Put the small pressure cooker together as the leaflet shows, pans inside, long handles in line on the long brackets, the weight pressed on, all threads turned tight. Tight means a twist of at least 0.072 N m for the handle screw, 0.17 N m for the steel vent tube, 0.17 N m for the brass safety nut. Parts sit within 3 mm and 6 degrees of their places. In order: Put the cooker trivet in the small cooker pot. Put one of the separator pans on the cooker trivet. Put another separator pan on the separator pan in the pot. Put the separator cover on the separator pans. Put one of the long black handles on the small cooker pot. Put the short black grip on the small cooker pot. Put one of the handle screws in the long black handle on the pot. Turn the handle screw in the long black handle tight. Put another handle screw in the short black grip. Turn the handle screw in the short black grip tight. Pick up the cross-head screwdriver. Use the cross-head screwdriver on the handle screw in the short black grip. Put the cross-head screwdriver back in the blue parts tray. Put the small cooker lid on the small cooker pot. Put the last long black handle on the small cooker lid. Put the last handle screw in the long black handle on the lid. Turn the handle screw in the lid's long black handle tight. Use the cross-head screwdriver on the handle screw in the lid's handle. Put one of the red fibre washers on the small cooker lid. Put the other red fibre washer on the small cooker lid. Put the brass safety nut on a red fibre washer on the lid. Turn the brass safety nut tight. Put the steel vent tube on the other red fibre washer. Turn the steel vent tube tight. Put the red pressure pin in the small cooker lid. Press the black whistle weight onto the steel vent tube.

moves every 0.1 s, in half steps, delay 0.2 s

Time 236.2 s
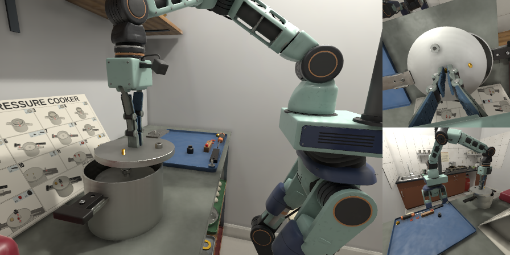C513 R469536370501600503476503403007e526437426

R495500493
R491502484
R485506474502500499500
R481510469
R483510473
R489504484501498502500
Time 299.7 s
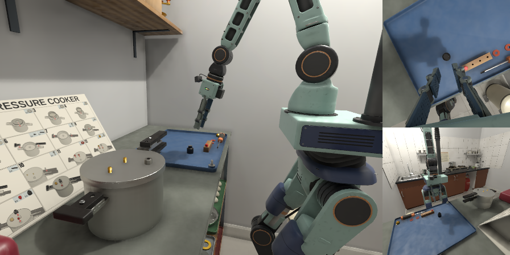C513 R515546462472595512541500591031e574404434

R521510537501462504500
R521510537501462504500
R523512537502460506500e550522568
R528514544500454507500e555530572
R538520559498436508500e574548592
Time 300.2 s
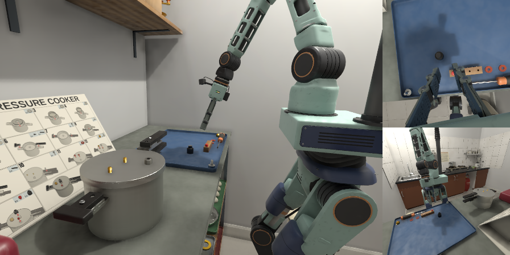C513 R520549471466594502507500600031e586409453

R543524570497424509500e577564597
R547524572497422509500e567574590
R547524572497420509500e553580583
R549526571496422508500e534584576
R549528571495422506500e513588571
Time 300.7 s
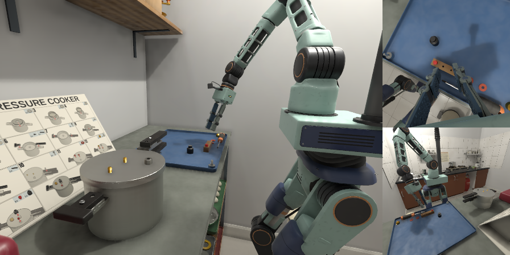C513 R531554488465591476445501584031e604426477

R546526566493426505500
R536524553494438502500
R523524533496460501500
R510520515500480500500
R503512505
